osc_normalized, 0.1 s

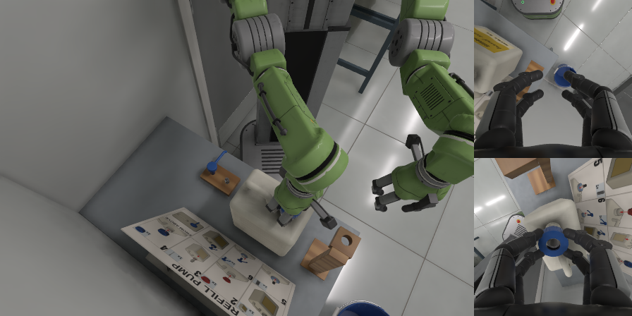R 504 -98 1011, -1 0 -100, 58 -81 0, 29, tips 19 -21 147, 18 23 146, -18 23 146, -18 -21 146. L 500 123 1029, 0 0 -100, 4 100 0, 32, tips 18 24 147, 18 -24 147, -18 -24 147, -18 24 147. Base. Camera 689 -198 1657, -43 -3 -90, 1 100 -4

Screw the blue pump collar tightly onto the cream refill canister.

[-0.002, -0.001, -0.014, 0.000, 0.000, 0.000, 0.78, 0.000, 0.000, 0.000, 0.000, 0.000, 0.000, 0.000, 0.000, 0.000, 0.000, 0.000, 0.000, -0.003, -0.001, 0.002, 0.000, 0.000, 0.000, 0.49, 0.000, 0.000, 0.000, 0.000, 0.000, 0.000, 0.000, 0.000, 0.000, 0.000, 0.000, 0.000, 0.000, 0.000, 0.000]
